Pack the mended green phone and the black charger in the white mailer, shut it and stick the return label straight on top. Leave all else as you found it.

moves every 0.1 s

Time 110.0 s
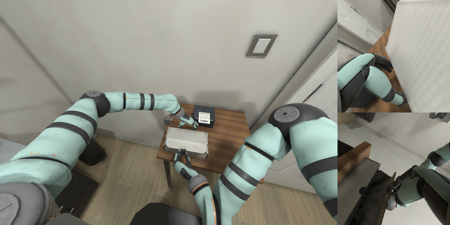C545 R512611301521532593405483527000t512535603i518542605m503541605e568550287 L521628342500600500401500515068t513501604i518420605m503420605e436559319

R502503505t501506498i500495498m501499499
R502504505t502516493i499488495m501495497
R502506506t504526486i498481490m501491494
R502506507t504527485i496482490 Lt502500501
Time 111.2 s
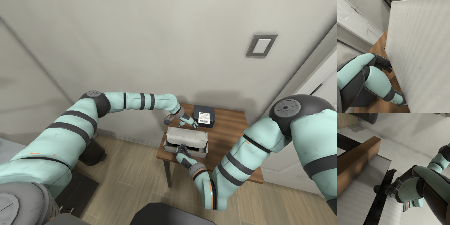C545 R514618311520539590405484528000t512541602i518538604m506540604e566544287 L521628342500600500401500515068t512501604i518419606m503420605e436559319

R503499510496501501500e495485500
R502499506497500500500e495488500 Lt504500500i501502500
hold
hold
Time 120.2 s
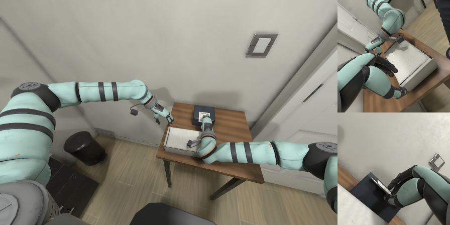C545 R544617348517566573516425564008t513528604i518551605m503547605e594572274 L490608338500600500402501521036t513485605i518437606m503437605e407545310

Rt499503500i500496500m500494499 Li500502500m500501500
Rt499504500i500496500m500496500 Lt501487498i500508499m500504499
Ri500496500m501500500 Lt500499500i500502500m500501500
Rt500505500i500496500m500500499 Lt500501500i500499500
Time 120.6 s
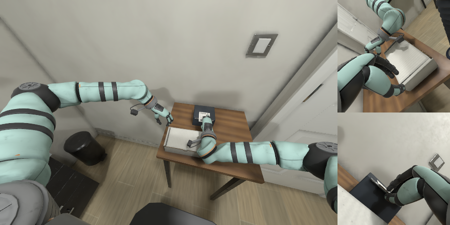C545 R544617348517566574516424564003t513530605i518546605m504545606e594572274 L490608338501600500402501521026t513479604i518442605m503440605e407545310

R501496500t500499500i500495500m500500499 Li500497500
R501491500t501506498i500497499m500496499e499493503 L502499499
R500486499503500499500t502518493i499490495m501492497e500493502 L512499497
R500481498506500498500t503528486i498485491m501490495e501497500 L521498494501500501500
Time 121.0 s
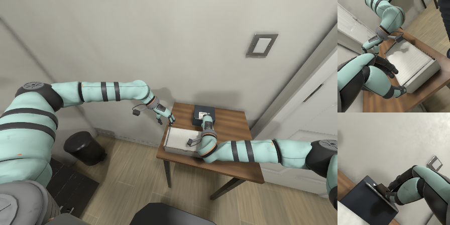C545 R544613348518563575515423561000t513534604i518543605m504543605e594570274 L494609337500600500402500521030t513482604i518439605m503440605e409545311

R500479497509500498500t504528485i498483490m501489494e501499500 L522498494
R500478496511500498500i498482490m500489494 L519498494
R498479495511500497500 L511499496
R493482491510500497500e500513495 L504498498
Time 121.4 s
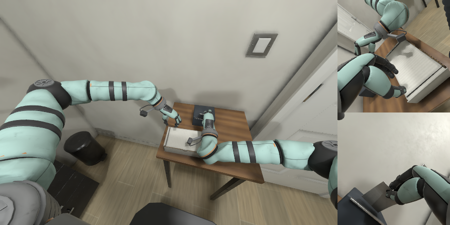C545 R543604346520550584511414549000t513535603i517542604m503542605e595570274 L500609336499600500402499521030t513482604i518439605m503440605e414545314

R482491481
R472500470
R465505463500499500500e483528497
R462506462499498501500e479529497
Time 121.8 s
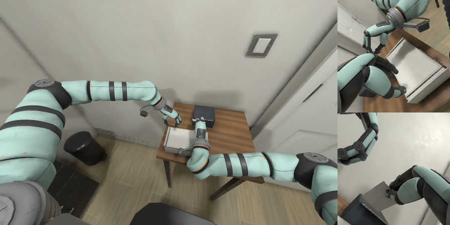C545 R530604333519549585511413547000t513536603i517543604m504542605e591581272 L500609336500600500402500521030t513482604i518439605m503440605e414545314

R464506464e477529495
R469505468499499500500e478526494
R477503476e482519495
R485502483e488512496
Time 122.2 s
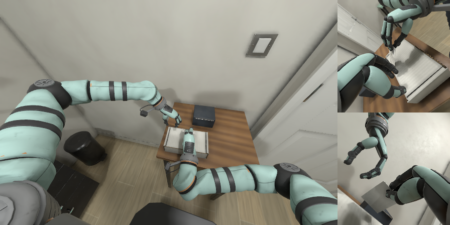C545 R518607321518550585510413549000t513536603i517543604m504542605e582593269 L500609336500600500402500521030t513482604i518439605m503440605e414545314

R493500491
hold
hold
Rt503525486m501489493
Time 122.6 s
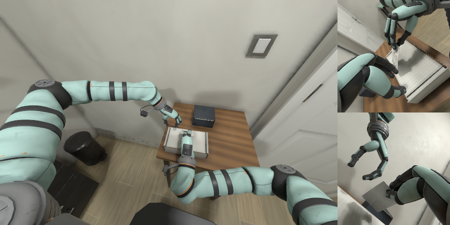C545 R517607320518550585510413549000t513536603i517543604m504542605e580594269 L500609336500600500402500521030t513482604i518439605m503440605e414545314

R501499499
hold
hold
R501499499
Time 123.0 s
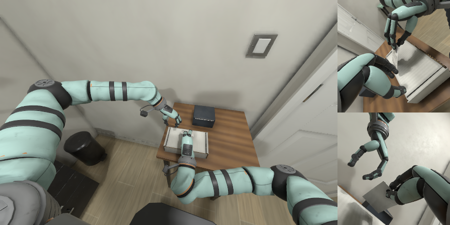C545 R517607320518550585510413549000t513535603i517543604m502542604e580594269 L500609336500600501402500521030t513482604i518439605m503440605e414545314

hold
hold
R501503501499496496500
R501507502499493493500 L502499499
R502507501499495495500 L512501497
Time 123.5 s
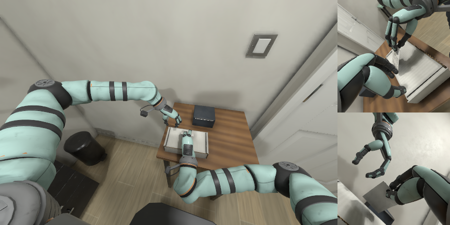C545 R517609321517550585503413550000t513535603i517543604m502542604e582591270 L500609336500600501402500521030t513482604i518439605m503440605e414545314

R501506499499498497500 L523503495
R500506497 L529503493
R500507494 L530504493500499500500
R499508493 L530506493
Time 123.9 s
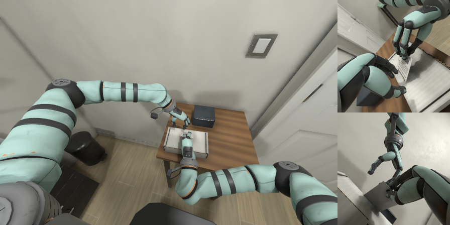C545 R517613320516550585500414551000t513536603i517543604m502542604e582592270 L511611334499600500402499521030t513482604i518439605m503440605e423547317

R499508493 L527507493500500499500
R499509493 L517512493
R499509494e498503499 L507516493
R499509495 L502515495
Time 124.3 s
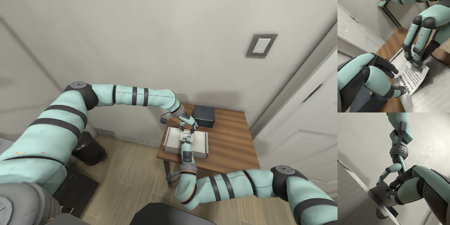C545 R516617318516550585500414551000t513536603i517543604m502542604e581595268 L519617331500600500402500521030t513482604i518439605m503440605e430551319

R499508496 L500512497e504506501
R500504497 L500509498
R500500498t503524487m502489493 L500506498
hold
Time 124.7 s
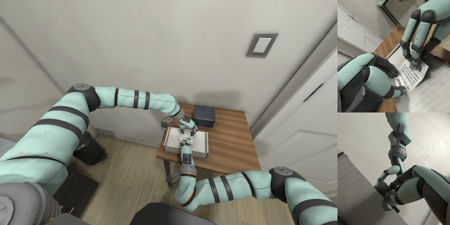C545 R516619317516550585500414551000t513535603i517543604m503542604e580596267 L520621331500600500402500521030t513483604i518439605m503440605e431553319

Lt500499500
R500499499 L500502499
hold
Lm500499501
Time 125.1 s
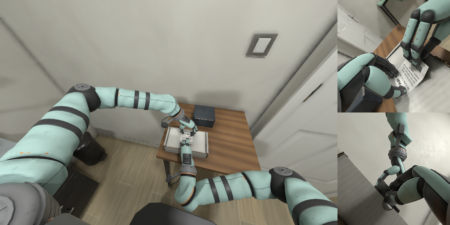C545 R516620317516550585500414551000t513535603i517543604m504542604e580596268 L520621331500600500402500521030t513483604i518439605m503440605e431553320

hold
Rt501513495i499491496m500494497 Lt500498500m500498501
R500497499t499500500i500499500m500499500
Rt500499500i500501500m500501500
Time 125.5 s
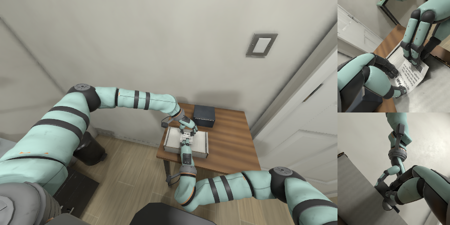C545 R516619317516550585500414551000t513535604i517543605m505542605e580596268 L520621331500600500402500521030t513483604i518439605m503440605e431553320

R501497499t500499500i501502500m500502500
R501497500496500501500t500499500i500502500m500502500 Lt500498500
R501497501490500503500t500498500i500503500m500503500 Lt500497500m500498501
R501497501486500504500t500493500i500505500m500507500e506491504
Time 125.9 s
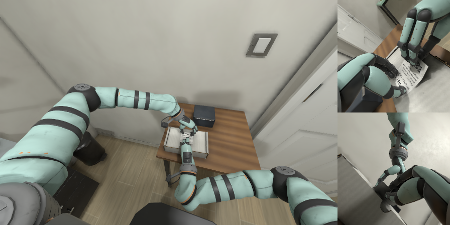C545 R516619317515556581502418557000t513533604i517546605m505545605e582595268 L520621331500600500402500521030t513483605i518439605m503440605e431553320

R501498501484500503500t500492500i500505500m499507500 Lm500497501
R501498501484500503500t499492500i500504500
R501497501484500504500t499494501i500503501
R501497500484500504500t499495501e505491504
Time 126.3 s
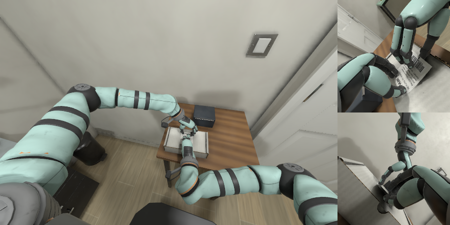C545 R516619318512575565505434575013t513525604i517551605m504551605e584592269 L520621331500600500402500521030t513482605i518439605m503439605e431553319

R501498500484500503500
R500498500484500503500t499497501
R501498500483500504500
R501499499486499503500t499501500m500501500e504492503
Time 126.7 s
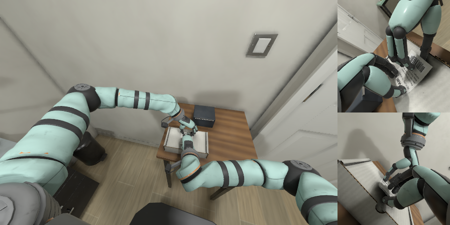C545 R516620317508589544508455589017t513522605i517552606m504552605e586589270 L520621331500600500402500521030t513482605i518439605m503439605e431553320

R500499497491499502500t500503500
R500498496495500501500t500504500
R500498495
R499499494499500501500
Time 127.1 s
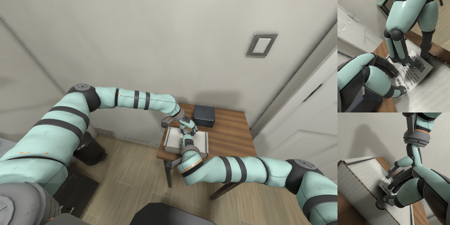C545 R516620316506593536508464593014t513526605i517552606m504552605e586588271 L520621331500600500402500521030t513482605i518439605m503439605e431553320

R499499494498500501500
R500499496
hold
hold
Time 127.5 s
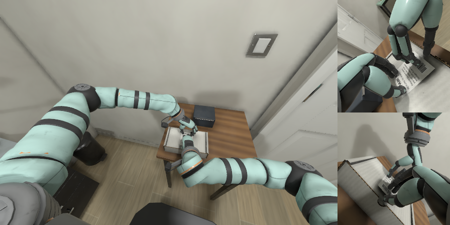C545 R515620314505594534509466594013t513527605i517552606m504552605e586589270 L520621331500600500402500521030t513482605i518439605m503439605e431553320

R503487496t500498500i500502500m500502501e503496501 L500502497
R508476493t500492500i500508500m500507501e508493500 L499502494
R520473493500496500500t500487499i500513499m500513500 L499502492m500497501
R531475494500492500500t500484500i500516500m500514500 L498502490m501497501
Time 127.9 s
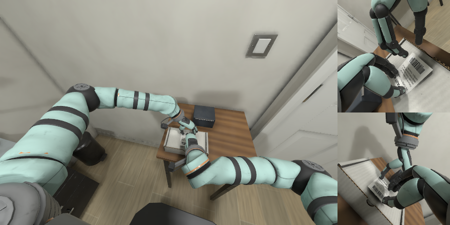C545 R520613312504594534506466594027t513520605i517559605m504559606e591586269 L519621329500600500402500521029t511481604i518439605m503439605e431552319

R539477495500489501500m500511500 L498502487t502498500m501498502
R544480496500487501500t500493500e559455473 L497502485t503499500
R545482497500486501500e556453463 L497502485t502500500
R542483497499487501500e548457457 L496503484t502501500m500499501
